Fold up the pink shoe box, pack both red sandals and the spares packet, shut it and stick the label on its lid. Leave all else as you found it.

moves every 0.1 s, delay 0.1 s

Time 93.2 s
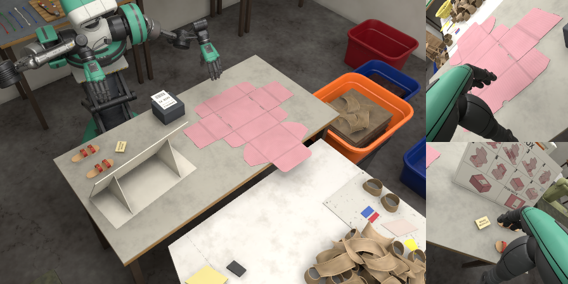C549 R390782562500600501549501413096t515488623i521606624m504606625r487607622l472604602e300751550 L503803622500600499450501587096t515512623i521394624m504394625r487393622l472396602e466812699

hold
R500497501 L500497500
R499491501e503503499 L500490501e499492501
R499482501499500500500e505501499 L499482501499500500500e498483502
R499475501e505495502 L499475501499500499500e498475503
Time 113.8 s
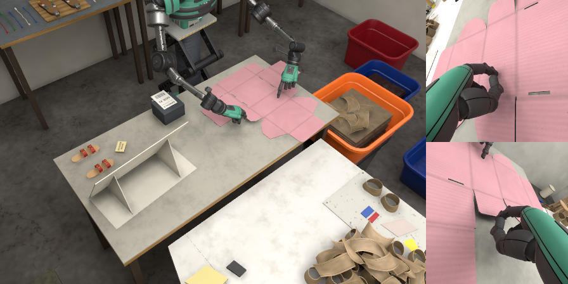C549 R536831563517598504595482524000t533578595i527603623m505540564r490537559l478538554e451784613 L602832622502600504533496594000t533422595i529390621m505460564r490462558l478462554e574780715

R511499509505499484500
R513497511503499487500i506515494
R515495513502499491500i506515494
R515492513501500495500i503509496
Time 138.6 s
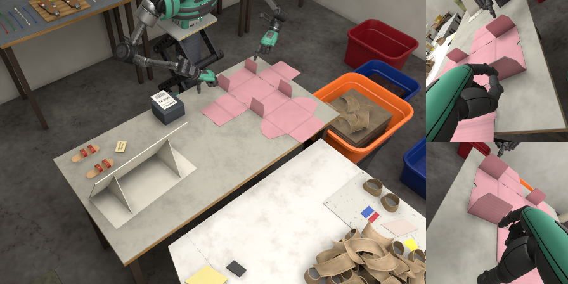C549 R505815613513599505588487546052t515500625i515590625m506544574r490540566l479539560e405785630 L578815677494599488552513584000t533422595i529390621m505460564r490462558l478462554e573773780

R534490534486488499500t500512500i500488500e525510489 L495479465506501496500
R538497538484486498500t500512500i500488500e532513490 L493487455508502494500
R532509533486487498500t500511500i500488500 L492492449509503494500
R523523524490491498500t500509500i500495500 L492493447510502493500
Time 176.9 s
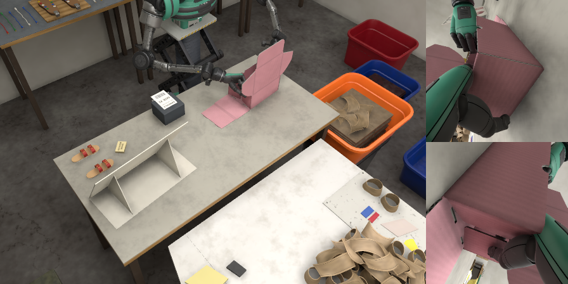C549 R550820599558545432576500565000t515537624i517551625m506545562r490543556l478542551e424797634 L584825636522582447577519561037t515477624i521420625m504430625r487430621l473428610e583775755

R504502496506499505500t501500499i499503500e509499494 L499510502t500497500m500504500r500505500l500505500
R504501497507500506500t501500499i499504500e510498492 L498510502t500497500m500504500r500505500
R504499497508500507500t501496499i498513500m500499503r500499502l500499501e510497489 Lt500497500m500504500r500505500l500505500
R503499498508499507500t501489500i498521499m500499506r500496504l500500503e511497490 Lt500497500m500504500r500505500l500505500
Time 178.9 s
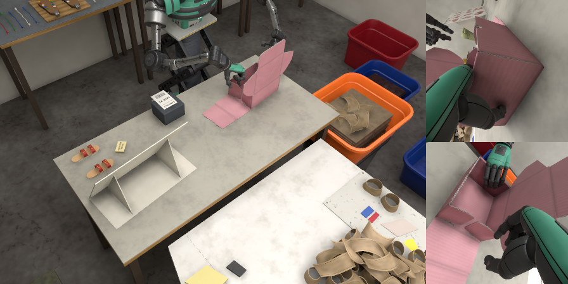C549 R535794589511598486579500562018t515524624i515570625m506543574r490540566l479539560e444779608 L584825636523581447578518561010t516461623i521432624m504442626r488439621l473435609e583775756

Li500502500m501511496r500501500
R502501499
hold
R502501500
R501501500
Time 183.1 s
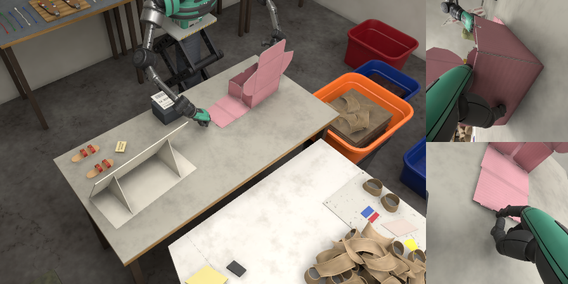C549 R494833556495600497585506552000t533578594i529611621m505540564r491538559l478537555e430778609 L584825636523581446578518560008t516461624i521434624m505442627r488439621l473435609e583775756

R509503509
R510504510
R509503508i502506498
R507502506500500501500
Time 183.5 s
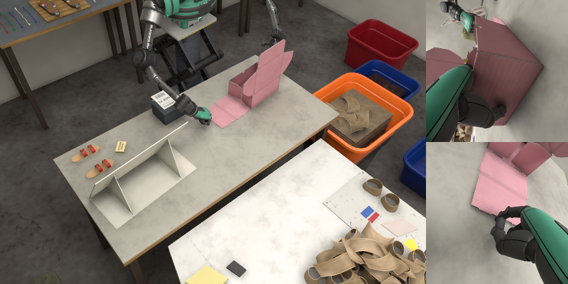C549 R496832558495600497586505551000t533578594i527601624m505540564r491538559l478537555e430779609 L584825636523581446578518560008t516461624i521434624m505442627r488439621l473435609e583775756

R504500504502500497500i503511497
R503497503505500491500
R504494504508500487500i504514496
R506493505510500484500i504516496
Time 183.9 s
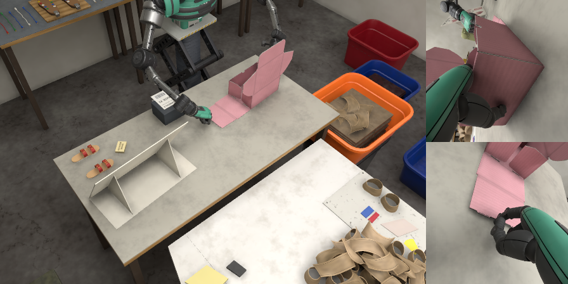C549 R497831559501600500586499551000t533578594i527596625m505540564r491538559l478537555e429780610 L584825636523581446578518560008t516461624i521434624m505442627r488439621l473435609e583775756

R508493507511500483500i504518495
R510493508511499483500i504520494
R512493511510499483500i504523493
R515494513510499484500i504525492
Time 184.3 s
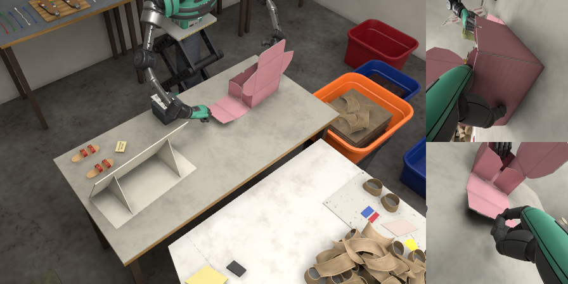C549 R499828561524596514583472549000t533578594i527594626m505540564r491538559l478537555e431781611 L584825636523581446578518560008t516461624i521434624m505442627r488440621l473435609e583775756

R518496516510498486500i504526491
R518492513508498488500i502516491
R518487513506497491500i500510494
R518483514504497494500i500506496
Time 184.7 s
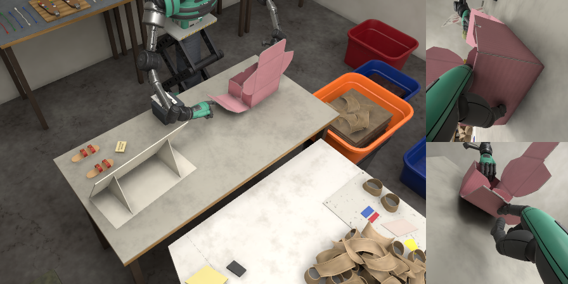C549 R506824567543586527573449546000t533578594i531619617m505540564r491538559l478537555e435784613 L584825636523581446578518560008t516461624i521434624m505442627r488439621l473435609e583775756

R520480515502496496500i499500499
R521481516501496498500i499498501
R522483516500495500500i499498501
R522485516500495502500i499496503
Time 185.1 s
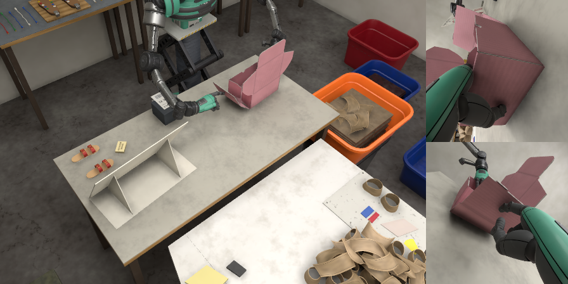C549 R513816573547582533567443547000t533578594i531623615m505540564r491538559l478537555e437786614 L584825636523581446578518560008t516461624i521434624m505442627r488439621l473435609e583775756

R521486516499495503500i499495503
R521488516498496503500i499495503
R521490516497496503500
R522492517497496504500i500497502
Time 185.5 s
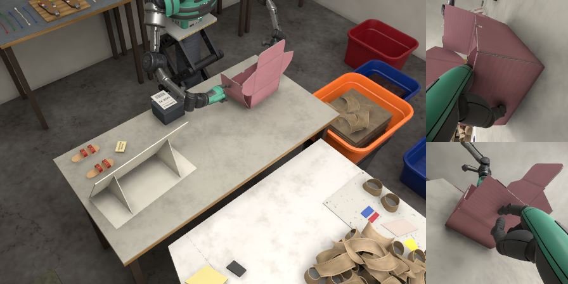C549 R522810580542584534566446553000t533578594i529617618m505540564r491538559l478537555e440786614 L584825636523581446578518560008t516461624i521434624m505442627r488439621l473435609e583775756

R521494516496496505500i500498501
R519495514496496505500i500498501
R512498509497497503500i500496501
Ri500497501
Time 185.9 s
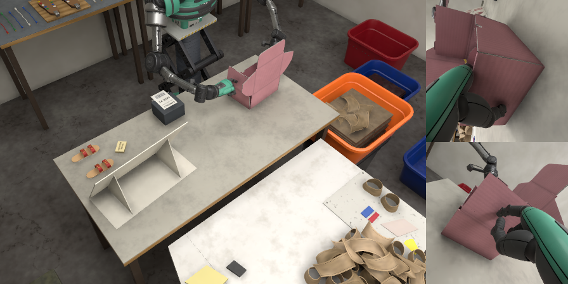C549 R530807588533589532565454560000t533578594i529613620m505540564r491538559l478537555e445786614 L584825636523581446578518560008t516461624i521434624m505442627r488439621l473435609e583775756

Ri500497501
R501500499i500498501
hold
Ri500501500
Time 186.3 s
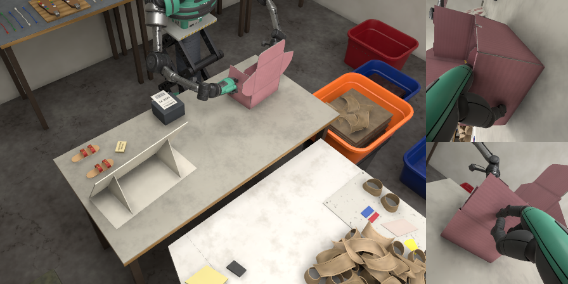C549 R531807588533589531565454561000t533578594i529609622m505540564r491538559l478537555e445786614 L584825636523581446578518560008t516461624i521434624m505442627r488439621l473435609e583775756

R501501499t500498503i499501500m500500501
Rt499483518i497500501m500499515r499499503l500499501
Rt493450532i496498502m500513544r499498527l502495514
Rt488423526i496496502m499547557r496530559l499509543
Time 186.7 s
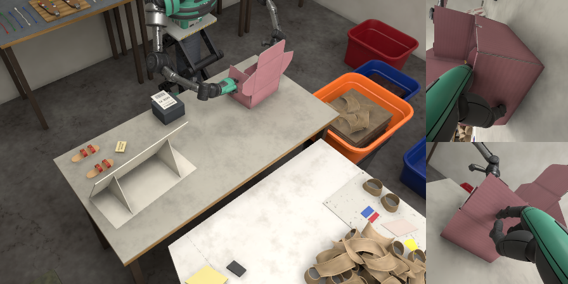C549 R531807588533589531565454561000t531562612i527609623m505538581r490535565l479535558e445786614 L584825636523581446578518560008t516461624i521434624m505442627r488439621l473435609e583775756

Rt486431512i496497501m499559544r496560559l494543552
Rt488454499i497498501m499549519r498565535l492566534
Rt493478496i496500500m499526502r500542507l495558507
Rm500514500r501519497l499529495
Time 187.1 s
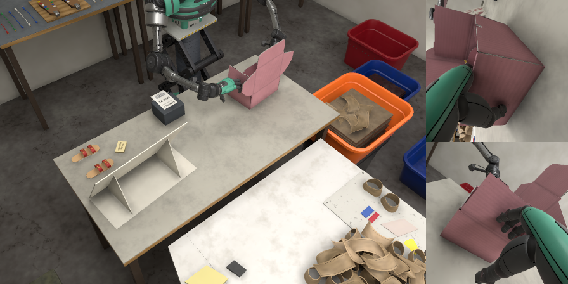C549 R531807588533589531565454561092t517494625i523606624m504596626r487593624l472584609e445786614 L584825636523581446578518560008t516461624i521434624m505442627r488439621l473435609e583775756

Rr500510498l501510496
R504499506499500502500t499509501i500491501m500492500r500497499l501492503
R511497517497500504500t499515501i500486501r500489500l500492504
R516496523496500504500t500515501i501486501m500489500l500490504
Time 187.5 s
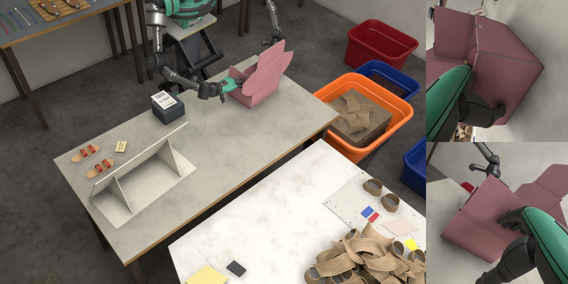C549 R532807590532590530566456561092t515493624i520599625m504600626r487602622l473596607e445786614 L584825636523581446578518560008t516461624i521434624m505442627r488439621l473435609e583775756

R518498520496500504500t500512500i500489500m500490500r500489500l500492501
R518500516497499504500t500512500i500489500m500488500r500489500l500495501
R518504516497499504500t500506500i500491500m500489500r500489500
R518507516495499505500t500505500m500495500r500496500l499497500
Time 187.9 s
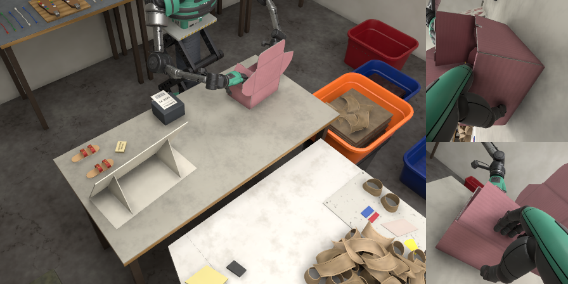C549 R538806598527593526568463564058t515510624i521581625m504584625r487587622l473585610e446787615 L584825636523581446578518560008t516461624i521434624m505442627r488439621l473435609e583775756

R517510515493500507500t500504500m500498500r500495500
R516512513492500508500t500508500i500499500m500499500
R514514511492499509500t501516498i500495499m500496499
R511515508492499509500t500500499i500503500m500499500
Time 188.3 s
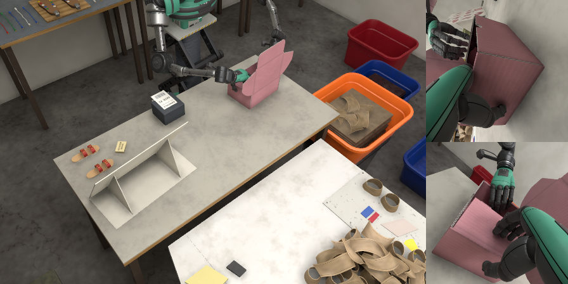C549 R545810604516598516570478568043t515519624i521575625m504578625r488580622l472582610e452787615 L584825636523581446578518560008t516461624i521434624m505442627r488439621l473435609e583775756

R508516505491500509500t500496500i500506500m500501500
R505517503491500507500t499492501i500508501
R503519501491500505500i500503501
R500522499492500503500t500499500i500499500m500501501
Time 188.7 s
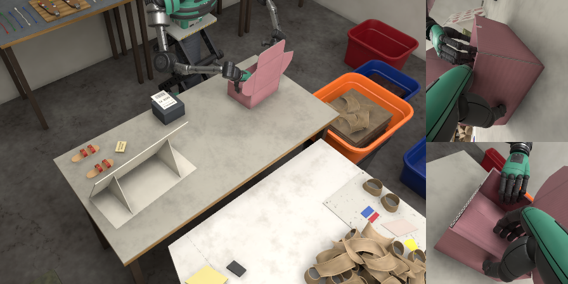C549 R546815605506600505571492569050t515515624i521581625m504579625r488580622l472582610e454786615 L584825636523581446578518560008t516461624i521434624m505442627r488439621l473435609e583775756

R499520498493500501500
R499518497493499500500
R499515497493499500500
R499511498493500500500
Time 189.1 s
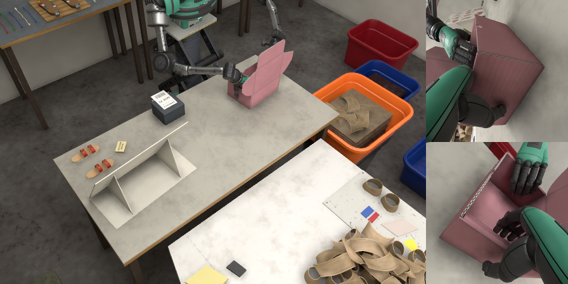C549 R546823604505600494571500570051t515514624i521580625m504580625r488580622l472582610e452787616 L584825636523581446578518560008t516461624i521434624m505442627r488439621l473435609e583775756

R499508499494500500500m500499500
R500506499496500499500
Ri501498500
hold
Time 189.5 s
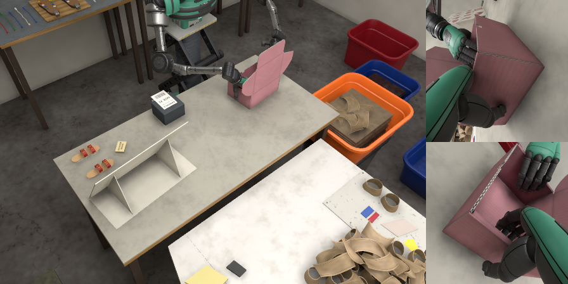C549 R546826604506599487571505570050t515514624i521580625m504579625r488580622l472582610e450788617 L584825636523581446578518560008t516461624i521434624m505442627r488439621l473435609e583775756

hold
R500501498t500505500i499500500m500495500r500495500l500497500
R499501498
R499502497m500499500r500495500l500497500
R499501497t500504500m500501499r500494500l500497500
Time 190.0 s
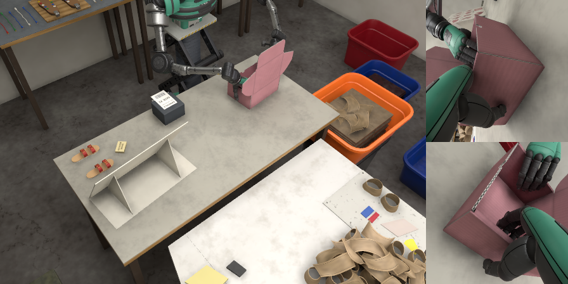C549 R545826604506599487571505570045t515519624i520580625m504578626r488575622l472579610e450788617 L584825636523581446578518560008t516461624i521434624m505442627r488439621l473435609e583775756

R499501497r500494500l501497500
Rt500503500i501500500r500499500l501497500
R500502498t500503500r500500499l500497500
R499502497t500503500l500497500
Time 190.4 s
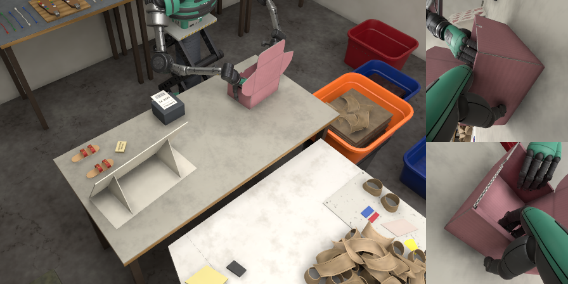C549 R545826603506599487571505570042t515522624i521580625m504579625r487575622l473576610e449788617 L584825636523581446578518560008t516461624i521434624m505442627r488439621l473435609e583775756

Rt500503500l500497500
R499501498t500503500r500499500l500496500
R499501498t500503500r500499500
R499501497t500503500m500500501l500496500
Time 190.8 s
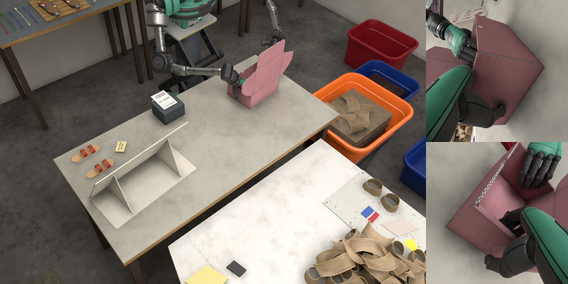C549 R544827603506599487571505570039t515526624i521580625m504579625r487576622l472571610e449788616 L584825636523581446578518560008t516461624i521434624m505442627r488439621l473435609e583775756

Rt500503500r500499500l500495500
Rt500503500l500495500
Rl500500499
Rt500503500
hold
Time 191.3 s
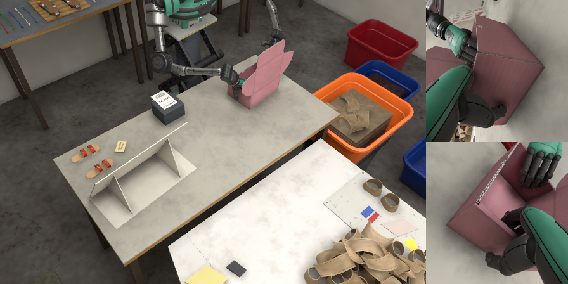C549 R544827602506599487571505570036t515529624i521580625m504579626r487576622l472569609e449788616 L584825636523581446578518560008t516461624i521434624m505442627r488439621l473435609e583775756

Rt499503500
hold
Rt500502500
Rt500502500
Rt500503500
Rt500498500l500503501
Rt501511496i499493500m500495499r500498499l500506500
Rt503525490i499485498m500491498r500496499
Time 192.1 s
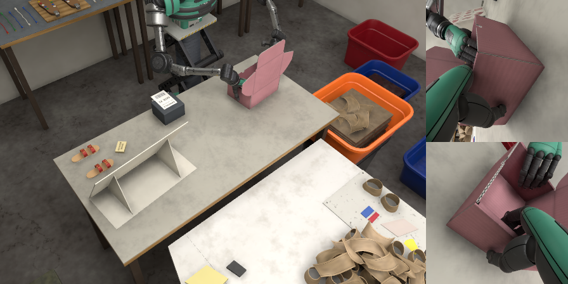C549 R544827602506599487571505570032t515532624i521580625m504579626r487576622l472571609e449788616 L584825636523581446578518560008t516461624i521434624m505442627r488439621l473435609e583775756

Rt504534483i499480496m500489497r500494499
Rt504531484
Rt504531484i500482496m501491497r500495499l500497500
Rt504530485m501492498r501495499
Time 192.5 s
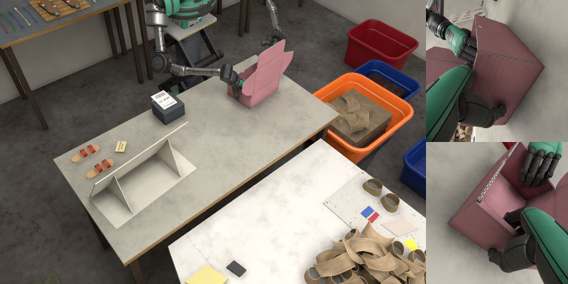C549 R543827601506599487571505570020t515539622i521573625m504573624r487572621l472575609e449788616 L584825636523581446578518560008t516461624i521434624m505442627r488439621l473435609e583775756

R503501502500500500500i500486497
Rr500498500l500500501
Rt504526486r500500501l500501500
Rt504528486i499487497m500495499r500497500l500498500
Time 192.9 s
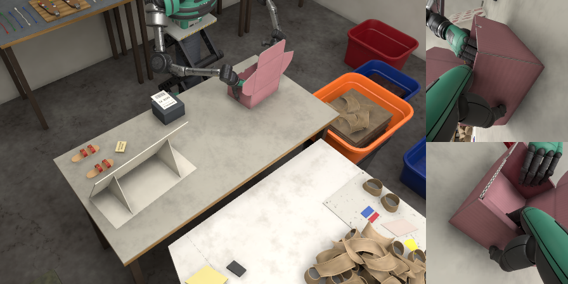C549 R543827601506599487572505570013t515541622i521569624m505570623r488569620l472573609e448788616 L584825636523581446578518560008t516461624i521434624m505442627r488439621l473435609e583775756

Rr500496499l500498500
Ri499488497r500495499l500498500
Rr500497500l500498500
Rm500498500r500499500
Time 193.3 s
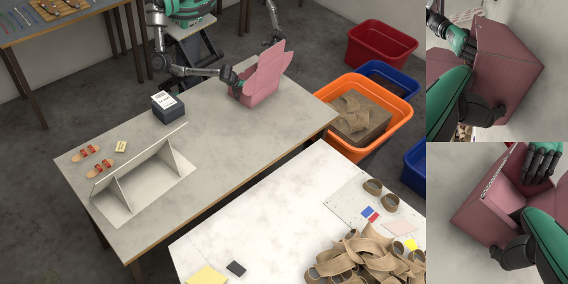C549 R543827601506599486572505570008t515543622i521566624m504567623r488566620l473571609e448788616 L584825636523581446578518560008t516461624i521434624m505442627r488439621l473435609e583775756

Rt505528485i500490497m500497500r500497500l500498500
Rr500496499l500498500
Rt505527486l500498500
Rt505528485i500490497m500496499r500498500l500498500
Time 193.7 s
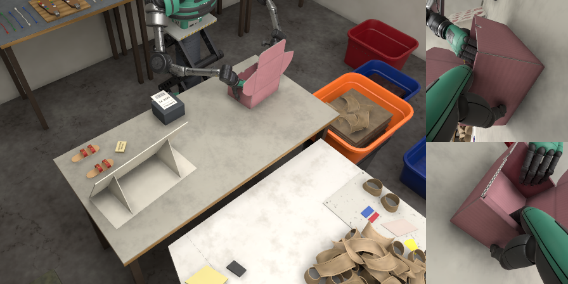C549 R543827600506599486572506570005t514545621i521564624m504565623r488564621l473569609e448788616 L584825636523581446578518560008t516461624i521434624m505442627r488439621l473435609e583775756

Rl500498500
hold
Rt505526486i499492497r501500500
R503501503502499496500t504521490i499495498m500499499r500501500l500501500
R502504500504499491500t504518492i499497499
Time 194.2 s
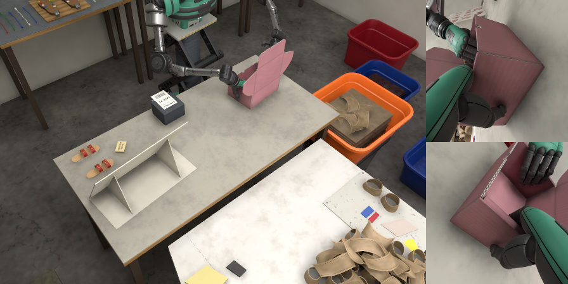C549 R543827600506599486572505570004t514544622i521563624m504564624r488564621l473567609e448788616 L584825636523581446578518560008t516461624i521434624m505442627r488439621l473435609e583775756

R502506500504498488500t504515494i500498500m500500499r500499500
R503508501502498487500t503512496m500499500r500497499
R504509502499498487500t503510496i500498499
R504510502496498487500t502510496m500499500r500498499
